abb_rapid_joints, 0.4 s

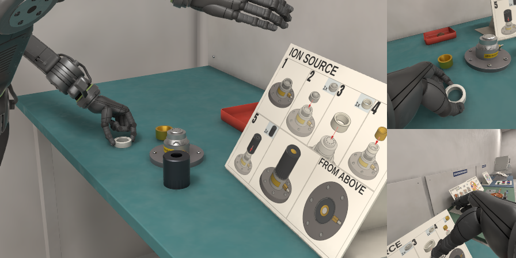R joints -6 132 31 127 62 -71 148, 514 -285 388, 80 16 -58, 36 -90 24, 81, tips 13 -10 103, 18 89 104, 3 90 105, -11 90 102, -24 88 86. L joints 97 78 -126 139 25 -38 108, 408 184 14, 6 -51 -86, -99 -11 0, 23, tips 13 -15 104, 12 -63 105, 5 -37 59, -8 -34 53, -18 -33 48. Torso joints 662. Base. Camera 47 -1139 575, 35 86 -37, 92 -38 0
T_ROB_R: MoveAbsJ [-6.0,131.5,31.2,126.5,62.5,-70.9,148.3], vmax, fine, tool0;
T_ROB_R: g_MoveTo 80.6;
T_ROB_R: Set_thumb [12.5,-10.4,103.3];
T_ROB_R: Set_index [17.8,89.0,104.3];
T_ROB_R: Set_middle [3.3,89.6,105.3];
T_ROB_R: Set_ring [-10.6,89.9,102.2];
T_ROB_R: Set_little [-23.6,87.9,85.8];
T_ROB_L: MoveAbsJ [97.4,78.4,-125.9,139.2,24.9,-38.4,108.3], vmax, fine, tool0;
T_ROB_L: g_MoveTo 22.7;
T_ROB_L: Set_thumb [12.7,-14.7,104.2];
T_ROB_L: Set_index [12.5,-63.3,105.2];
T_ROB_L: Set_middle [5.3,-36.6,59.1];
T_ROB_L: Set_ring [-8.1,-33.7,52.9];
T_ROB_L: Set_little [-17.8,-33.0,47.9];
Set_torso [662.4];
Set_base [0.0,0.0,0.0];

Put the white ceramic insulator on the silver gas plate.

T_ROB_L: MoveAbsJ [100.4,79.6,-124.9,140.6,30.4,-39.6,104.7], vmax, fine, tool0;
T_ROB_L: g_MoveTo 8.0;
T_ROB_L: Set_thumb [13.7,-30.4,101.3];
T_ROB_L: Set_index [13.8,-48.3,102.3];
T_ROB_L: Set_middle [5.3,-36.7,55.1];
T_ROB_L: Set_ring [-8.1,-33.7,51.3];
T_ROB_L: Set_little [-17.5,-33.3,45.2];
Set_base [0.0,-0.1,0.0];
